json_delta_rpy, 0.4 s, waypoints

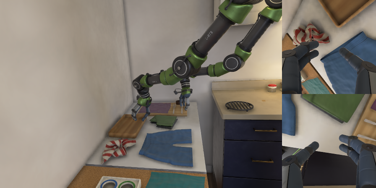R 596 -150 140, 18 -6 -98, 80 -57 18, 44, tips 0 -31 145, 12 30 147, -12 30 147. L 688 217 156, 18 35 -92, -23 -89 -39, 44, tips 0 31 145, 12 -30 147, -12 -30 147. Base. Camera -167 997 644, 70 -66 -27, -71 -70 -9

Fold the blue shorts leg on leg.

{"right": {"position": {"x": -33.5, "y": 52.2, "z": -4.4}, "rotation": {"roll": 3.5, "pitch": 1.5, "yaw": -14.1}, "thumb": {"thumb_x": 0.0, "thumb_y": -0.3, "thumb_z": 0.0}, "index": {"index_x": 0.0, "index_y": 0.4, "index_z": 0.1}, "middle": {"middle_x": 0.0, "middle_y": 0.4, "middle_z": 0.1}}, "left": {"position": {"x": -10.1, "y": -25.6, "z": -13.1}, "rotation": {"roll": -9.6, "pitch": -2.0, "yaw": 29.7}, "thumb": {"thumb_x": 0.0, "thumb_y": 0.7, "thumb_z": 0.5}, "index": {"index_x": 0.0, "index_y": 0.0, "index_z": 0.1}, "middle": {"middle_x": 0.0, "middle_y": 0.0, "middle_z": 0.1}}, "base": {"forward": -0.2, "left": 0.0, "turn_left": 0.0}}
